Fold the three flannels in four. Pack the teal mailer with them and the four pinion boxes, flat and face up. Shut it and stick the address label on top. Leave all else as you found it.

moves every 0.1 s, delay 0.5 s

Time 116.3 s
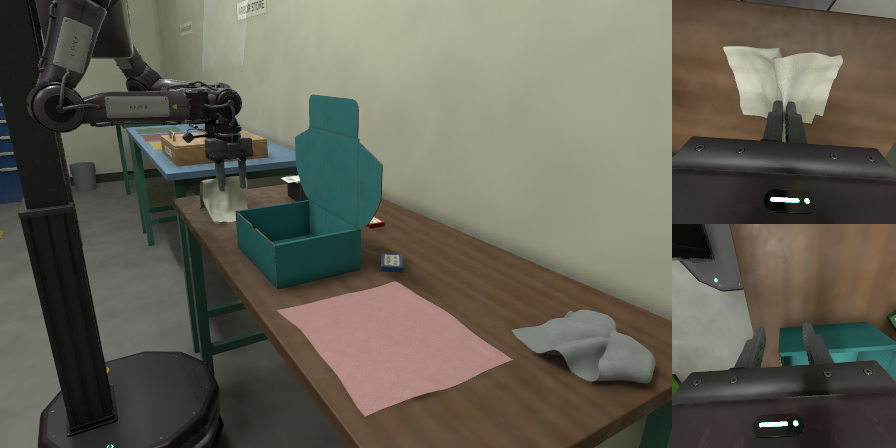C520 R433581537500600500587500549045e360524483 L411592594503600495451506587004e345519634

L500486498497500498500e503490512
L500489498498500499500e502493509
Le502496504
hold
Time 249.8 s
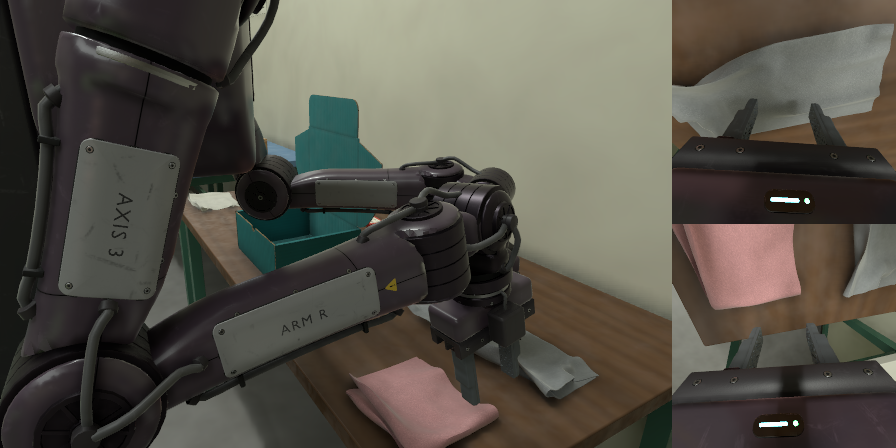C520 R546594359521598505585479548054e459556312 L566605420511599508475495597063e472552434

L499509500497497503500
L499509500497497503500
L499508500498498503500e511494501
L499506500499498502500
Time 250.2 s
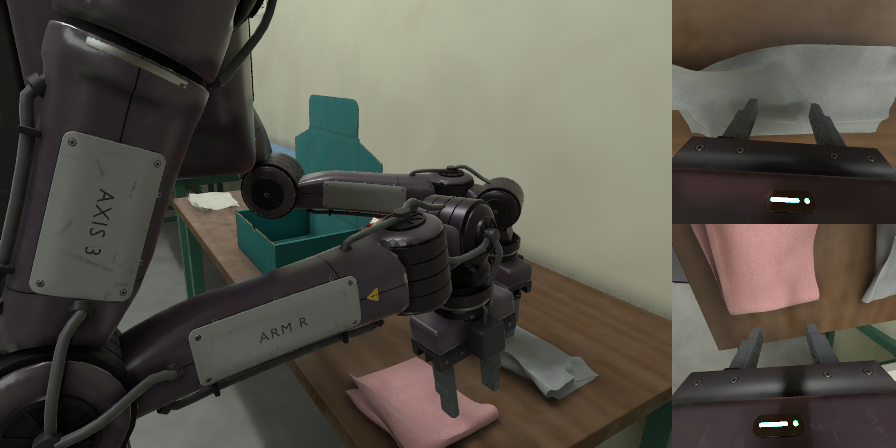C520 R541598359519598504586482548054e455554308 L568609418507600505458499591063e475551432

L498505501499498502500
hold
hold
L499501500500500500495
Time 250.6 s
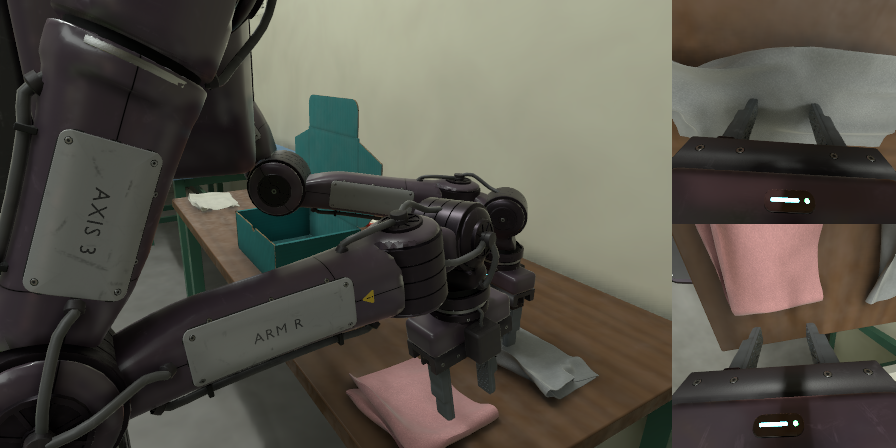C520 R540598358518598504586482548054e454553308 L568613418502600501453500588063e478549430

hold
L498501501500500500494
hold
hold
L498501500500500500494
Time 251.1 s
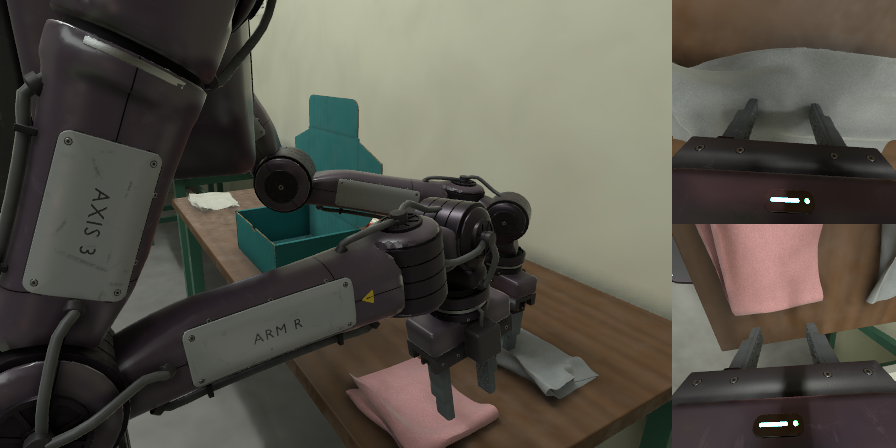C520 R540598358518598504586482548054e454554308 L568615418500600500451500587063e480548430

hold
hold
hold
L498501501500500500494
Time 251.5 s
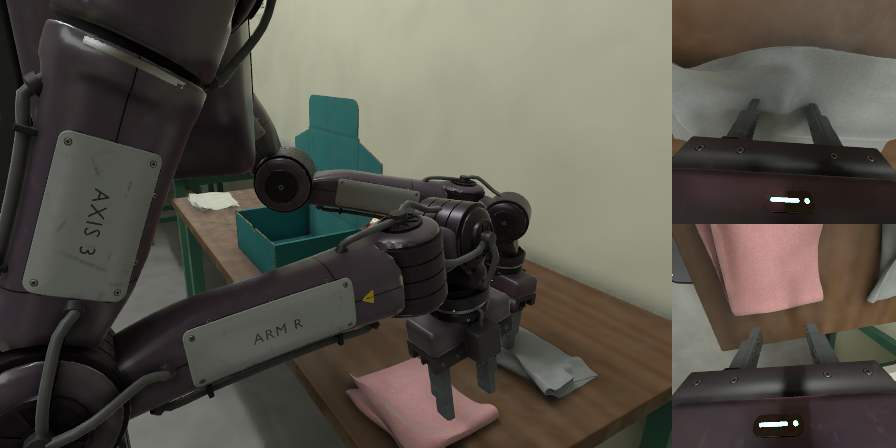C520 R540598358518598504586482548054e454554308 L568615418500600500451500587058e480548430

hold
hold
hold
L499501500500500500494
hold
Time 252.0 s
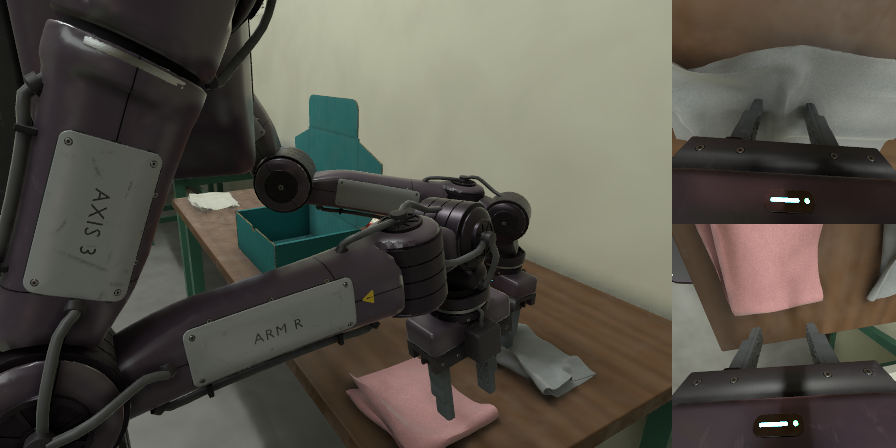C520 R540598358518598504586482548054e454554308 L568615418500600500451500587052e480548430

hold
hold
L498501501500501500494
hold
L498501500500500500500
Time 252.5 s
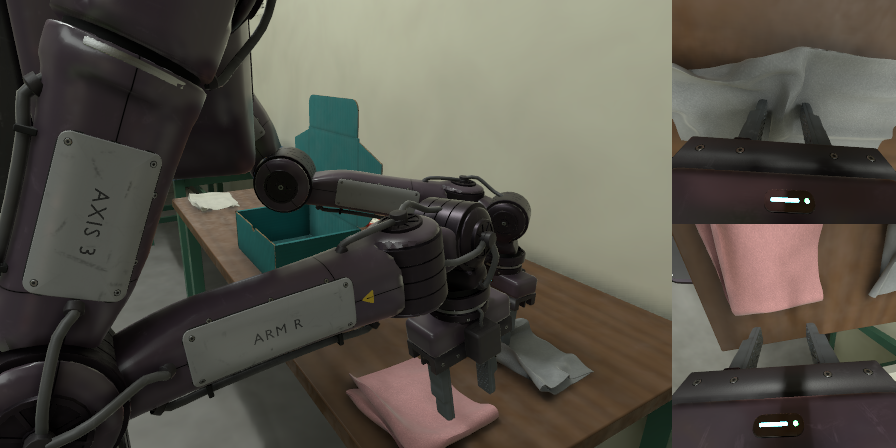C520 R540598358518598504586482548054e454554308 L568615418500600500451500587041e480548430

hold
hold
L498501501500500500494
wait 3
L499501500500500500494
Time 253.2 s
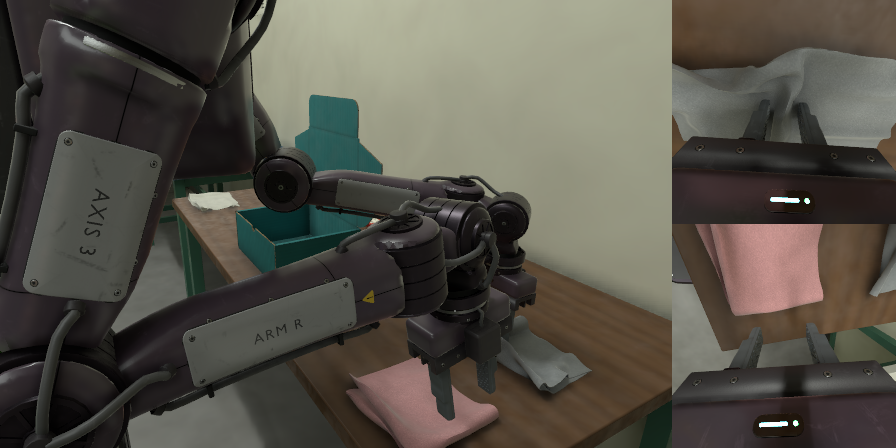C520 R540598358518598504586482548054e454554308 L568615418500600500451500587034e480548430

hold
hold
hold
L498501501500500500494
hold
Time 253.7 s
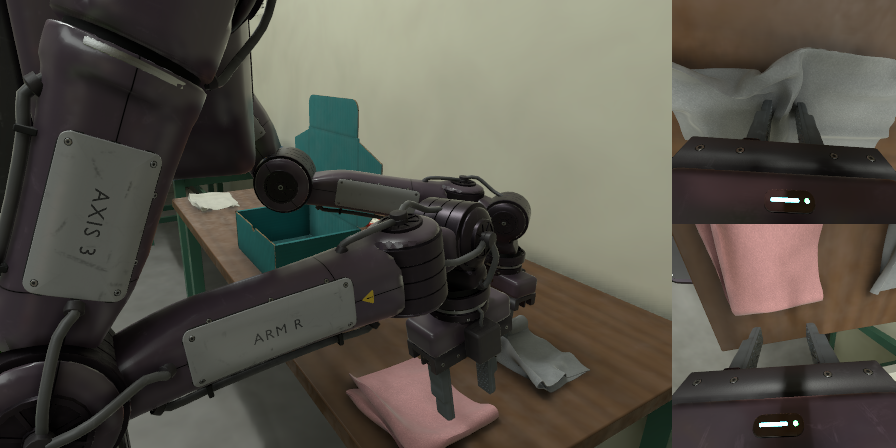C520 R540598358518598504586482548054e454554308 L568615418500600500451500587029e480548430

hold
hold
L498501500500500500494
hold
L498501500500500500495
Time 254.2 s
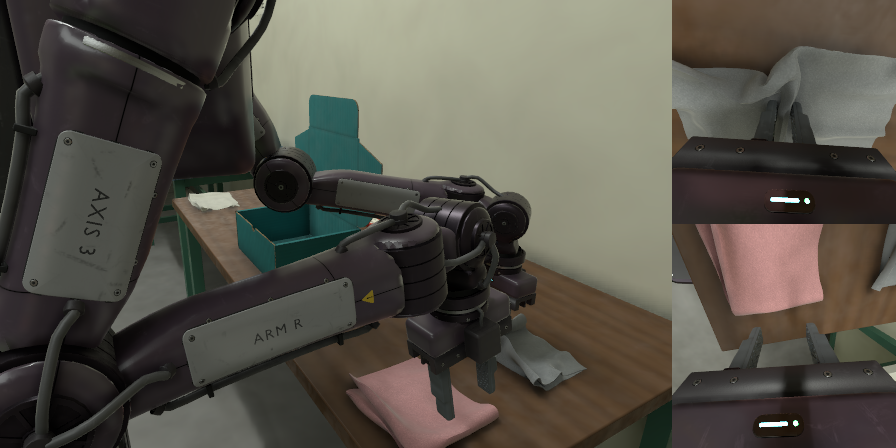C520 R540598358518598504586482548054e454554308 L568615418500600500451500587017e480548430

hold
L499501501500500500495
L499501501500500500495
hold
L498501500
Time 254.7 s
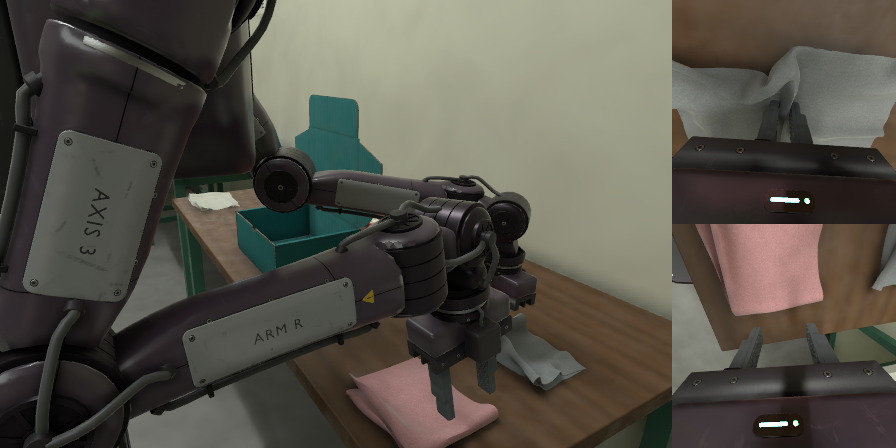C520 R540598358518598504586482548054e454554308 L568615418500600500451500587013e480548430

hold
hold
hold
hold
Le505497503
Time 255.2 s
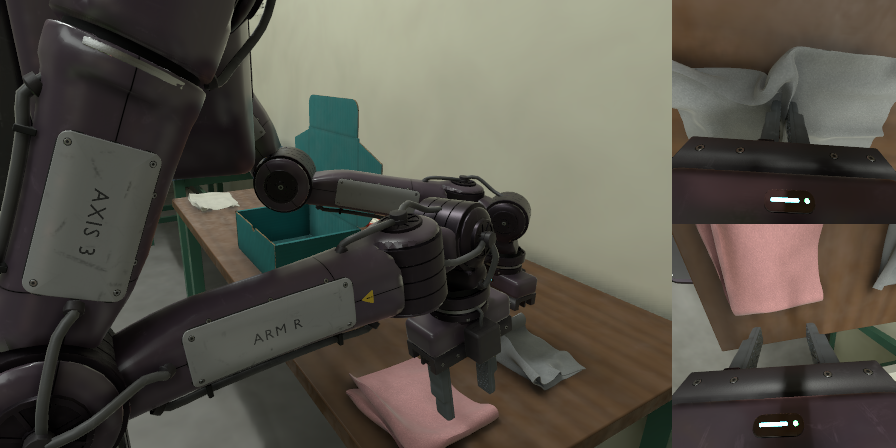C520 R540598358518598504586482548054e454554308 L568615418500600500451500587008e480548430

hold
L499501501e508494506
Le511492509
Le511492508
R499500501499500501500 Le509493506
R498503502499500502500 L498499500
R497507504500500503500 L498497500
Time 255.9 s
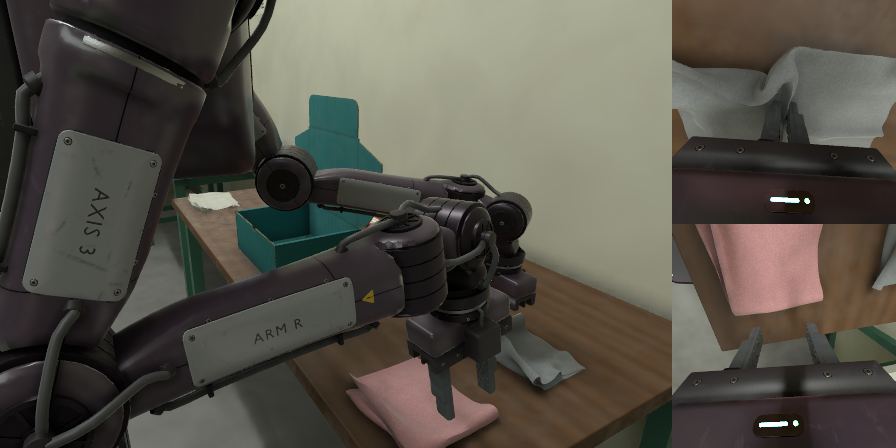C520 R540598358518598504586482548054e454554308 L568615418500600500451500587008e481547431

R496511505499500504500 L499495500
R495513505499500505500 L499493501
R495514505499500506500 L499492501
R495514505499500506500 L498492500
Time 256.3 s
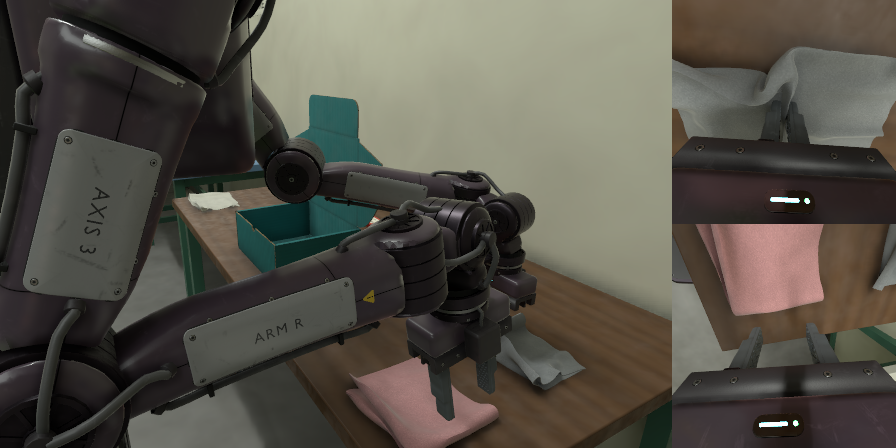C520 R540598358517598504586483549054e455554308 L568615418500600500451500587008e484545434

R496513504499500505500 L498491500
R497512503499501503500 L499490500
R498511501499501502500 L499490499
R499510500499500502500 L498491499
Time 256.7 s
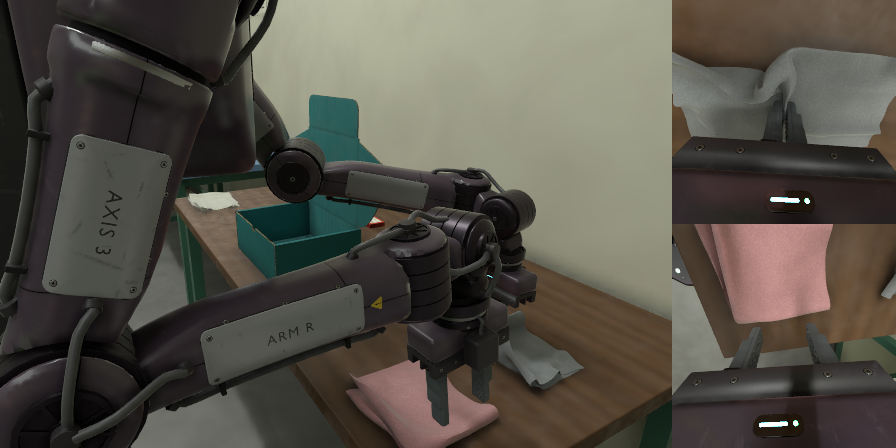C520 R539603360511599503587489549054e456555311 L568613418500600500451500587004e484545434

R499509500 L498490500
R499509500500500501500 L498489501
R499507500 L499489500
R498507499499500501500 L499491500
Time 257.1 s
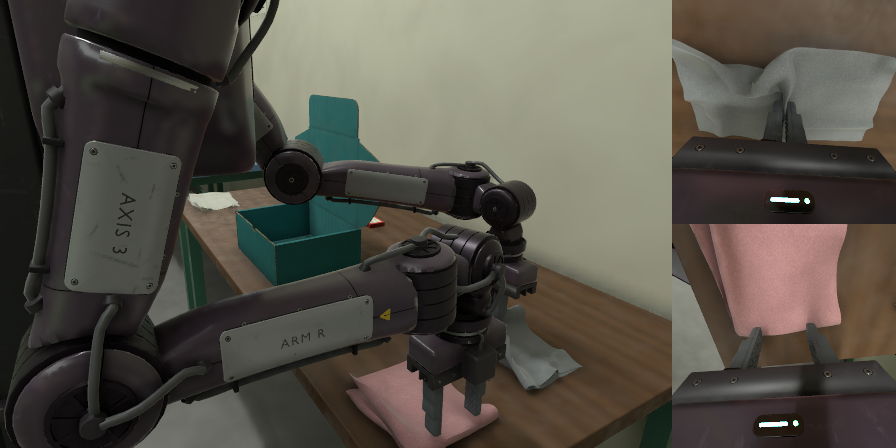C520 R538609362504600501588496548054e458556315 L568610418500600500451500587004e483545433

Le507496501
L499498499
R499501500500500500496 L500498500e508495503
L499495500e506495501
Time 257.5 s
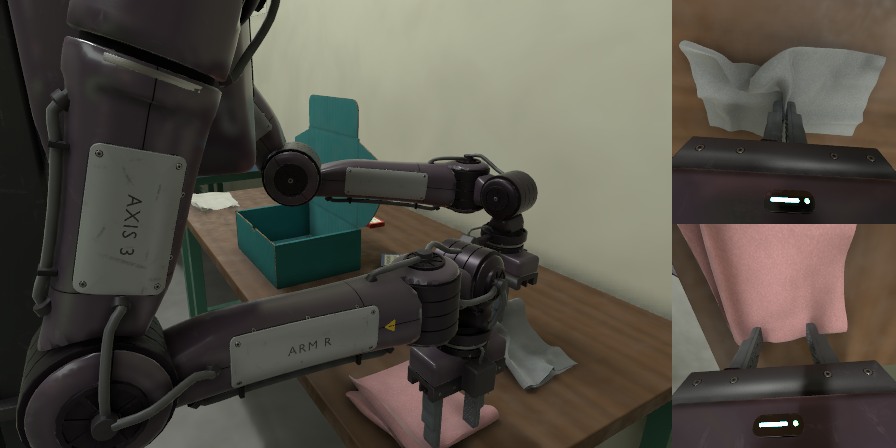C520 R538613362501600501588498548054e459556316 L568605418500600500451500587004e483546431

R499502500500500500496 L499492501
hold
L498498500e507495503
R499501499500500500493 L499498500e509493504
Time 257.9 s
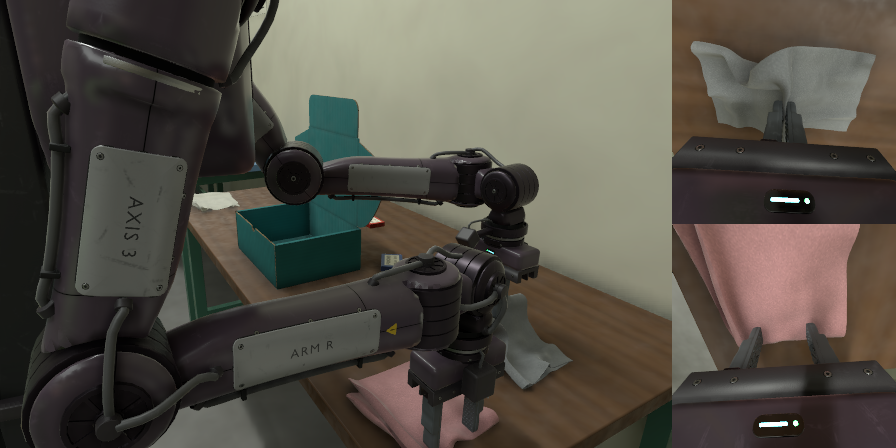C520 R538615362500600500588500548054e460557316 L568603418500600500451500587004e484545431

L499495501
L498493500
R498501500500500500504 L498494499e505496500
Le508493504
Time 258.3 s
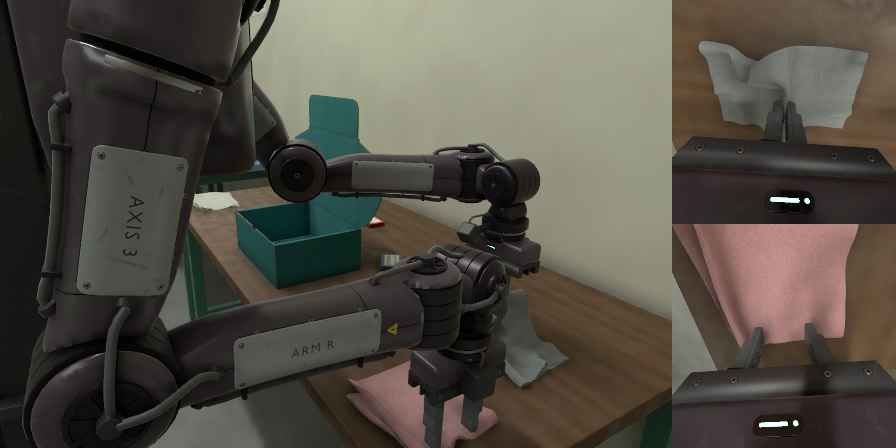C520 R538615362500600500588500548050e460557316 L568601418500600500451500587004e485544430

R499501500500500500495
L499497501
L499494500e505495499
L499494499e507493501
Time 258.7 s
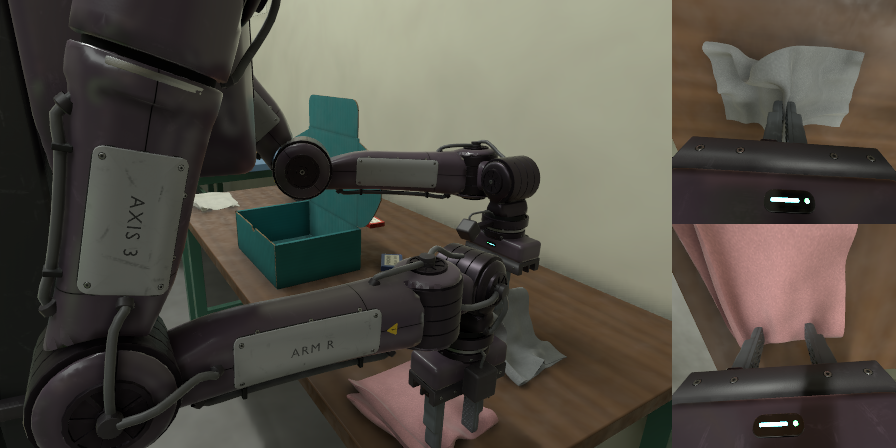C520 R538615362500600500587500548050e460557316 L568600418500600500451500587004e487543430

L499497500e508493504
R499502500500500500494 Le507494505
L498497501
R499501500499500500494 L498494500
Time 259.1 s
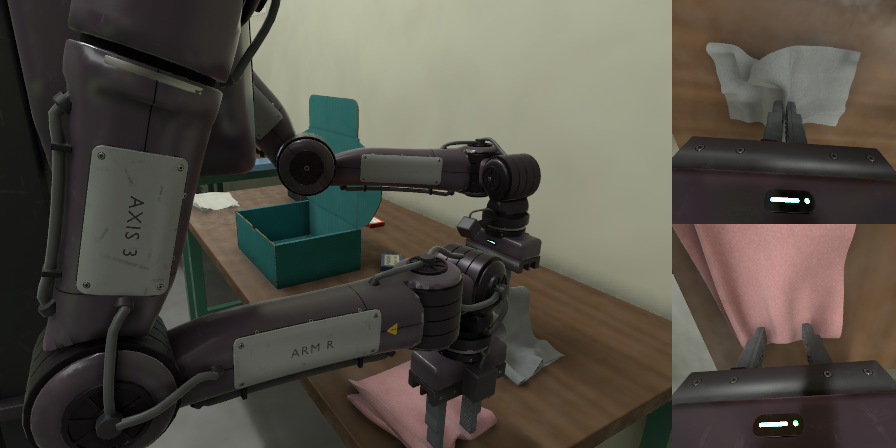C520 R538615362500600500588500548039e460557316 L568599418500600500451500587004e489542431

hold
R498502499500500500500 L499498500
hold
hold
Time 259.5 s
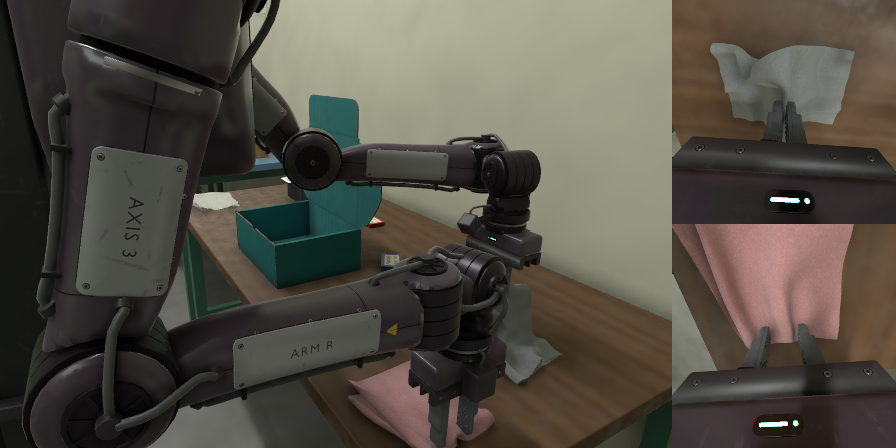C520 R538615362500600501588500548033e460557316 L568598418500600500451500587004e491539431

R499502499500500500490
R499501499500500500490
R498501500500500500491
R499501500500500500491
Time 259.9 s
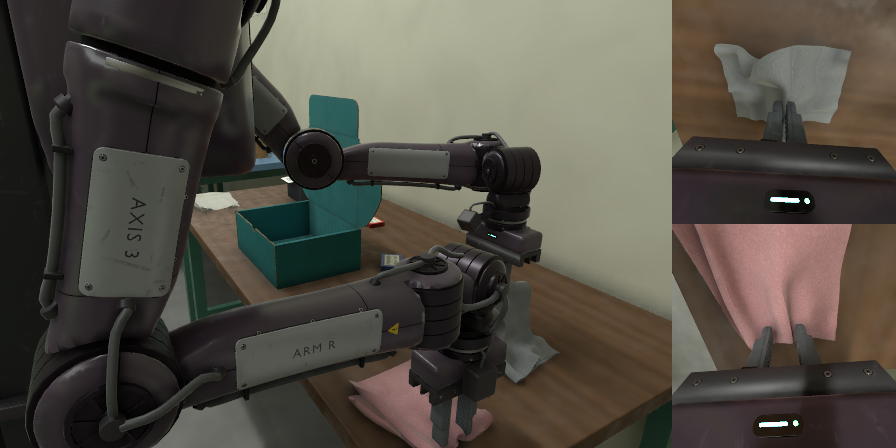C520 R538615362500600500588500548028e460557316 L568596418500600500451500587004e491539430

R499501500500500500491
hold
hold
R499501500500500500494
